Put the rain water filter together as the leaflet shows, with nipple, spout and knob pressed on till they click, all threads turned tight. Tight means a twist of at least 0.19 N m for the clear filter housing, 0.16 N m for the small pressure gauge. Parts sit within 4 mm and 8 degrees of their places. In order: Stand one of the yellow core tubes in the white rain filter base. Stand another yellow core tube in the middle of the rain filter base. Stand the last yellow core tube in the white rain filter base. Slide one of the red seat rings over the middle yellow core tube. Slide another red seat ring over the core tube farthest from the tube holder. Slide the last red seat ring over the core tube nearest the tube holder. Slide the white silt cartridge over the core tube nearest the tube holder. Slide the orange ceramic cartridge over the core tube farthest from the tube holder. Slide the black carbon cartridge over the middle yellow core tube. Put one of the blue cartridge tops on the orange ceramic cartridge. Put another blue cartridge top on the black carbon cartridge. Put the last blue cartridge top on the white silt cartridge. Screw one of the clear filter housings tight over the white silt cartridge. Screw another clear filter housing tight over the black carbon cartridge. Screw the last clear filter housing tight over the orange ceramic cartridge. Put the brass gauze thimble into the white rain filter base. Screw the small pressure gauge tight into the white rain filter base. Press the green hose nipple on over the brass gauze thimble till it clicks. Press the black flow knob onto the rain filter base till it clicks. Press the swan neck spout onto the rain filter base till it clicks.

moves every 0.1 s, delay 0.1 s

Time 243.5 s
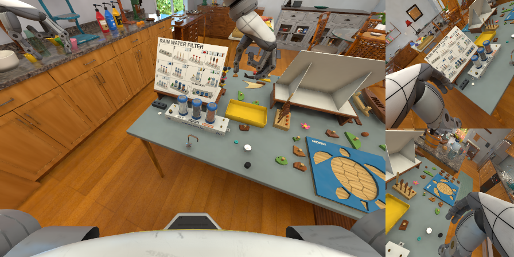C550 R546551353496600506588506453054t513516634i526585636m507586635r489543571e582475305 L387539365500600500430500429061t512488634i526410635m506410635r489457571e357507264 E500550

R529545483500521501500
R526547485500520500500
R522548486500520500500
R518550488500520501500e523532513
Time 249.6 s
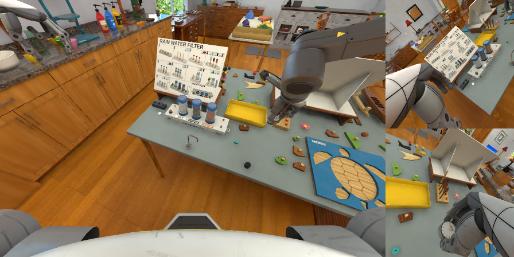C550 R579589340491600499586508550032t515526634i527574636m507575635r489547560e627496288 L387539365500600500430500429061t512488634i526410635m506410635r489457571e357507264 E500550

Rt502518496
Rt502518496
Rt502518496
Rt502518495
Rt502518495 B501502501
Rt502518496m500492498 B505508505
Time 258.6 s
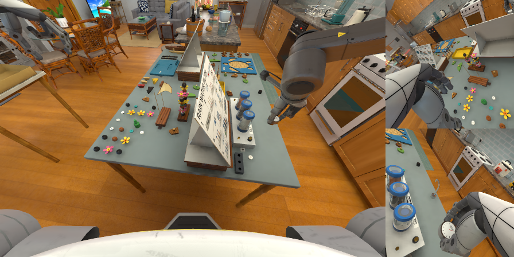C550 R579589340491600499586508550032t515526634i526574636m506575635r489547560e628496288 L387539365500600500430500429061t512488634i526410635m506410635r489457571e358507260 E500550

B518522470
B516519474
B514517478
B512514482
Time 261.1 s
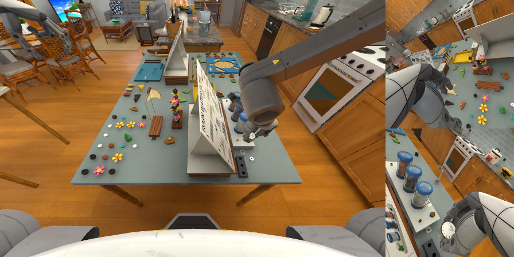C550 R555600327492600499587508549032t515526634i526574635m506575635r489547560e603495312 L387539365500600500430500429061t512488634i526410635m506410635r489457571e357507264 E500550

R508536534e498527516
R511534533e500526513
R509531525
R507527514
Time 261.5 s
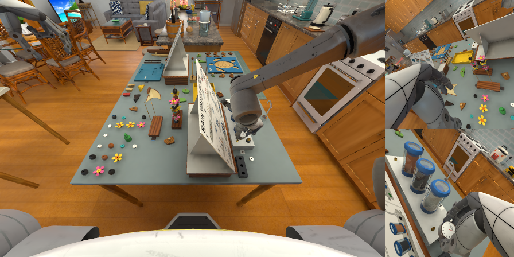C550 R555617341491600498587509549032t515526634i526574635m506575635r489547560e600507320 L387539365500600500430500429061t512488634i526410635m506410635r489457571e357507264 E500550

R505516505
hold
hold
hold
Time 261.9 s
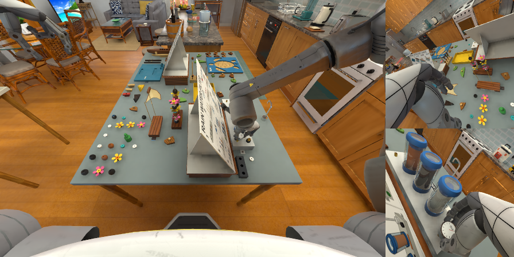C550 R557624345491600499587509549032t515526634i526574635m506575635r489547560e600513322 L387539364500600500430500429061t512488634i526410635m506410635r489457571e357507263 E500550

hold
hold
R501499501
hold
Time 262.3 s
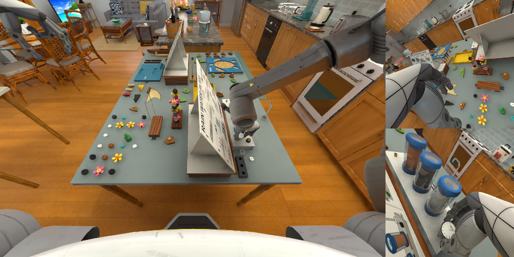C550 R557624345491600499587509549032t515526634i526574635m506575635r489547560e600512322 L387539365500600500430500429061t512488634i526410635m506410635r489457571e357507264 E500550

hold
hold
R501503499
R502506498
R502506498
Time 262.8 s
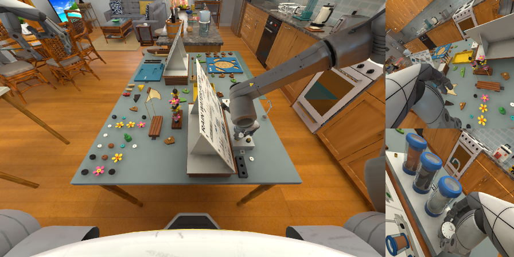C550 R557625345491600499587509549032t515526634i526574635m506575635r489547560e600513322 L387539365500600500430500429061t512488634i526410635m506410635r489457571e357507264 E500550

R501505499
R501504499
R501503499
R501504499
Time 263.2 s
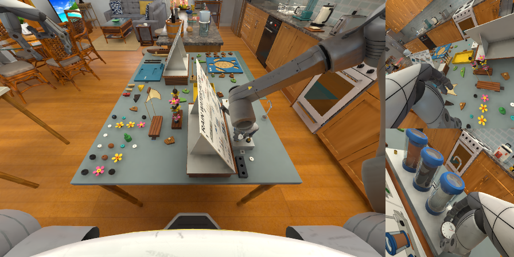C550 R557627345491600499587509549032t515526634i526574635m506575635r489547560e599515323 L387539365500600500430500429061t512488634i526410635m506410635r489457571e357507264 E500550

R501505499
hold
hold
Rt502514497i498492499m500494498
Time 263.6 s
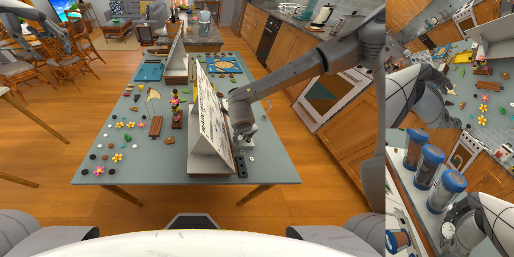C550 R557629345491600499587508549033t514525634i526574636m506574635r489547560e599516324 L387539365500600500430500429061t512488634i526410635m506410635r489457571e357507264 E500550

Rt501505499i499497499m500498499
Rt500499500i500501500m500501500
R501498498
R501490498i500501500m500501500
R501483499t500499500i500501500m500501500
R501483499t500497500i500503500m500503500
R501487498500503500500t499494500i500507500m500507500r500499503
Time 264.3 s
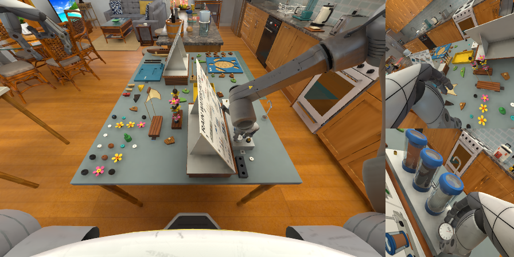C550 R557625345491600499587509549036t514523634i526576635m506576635r489547560e600513322 L387539364500600500430500429061t512488634i526410635m506410635r489457571e357507263 E500550

R504494494500518499500t499493500i500509500m500509501r500497506e493499503
R507498490501533498500t499491500i499510500m500511501r500497507
R506500487501539497500t499491499i499510500m500511500r500498507
R504501485500541496500
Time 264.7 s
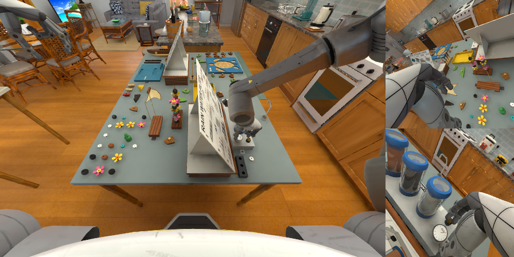C550 R559622343492600502596507526054t513516634i526586636m506586636r489544566e598512323 L387539365500600500430500429061t512488634i526410635m506410635r489457571e357507264 E500550

R502501485500541497500r500500503
R499501486501541497500t500499500e495513507
R498501486501541497500e495514506
R496502488500538497500e500514504
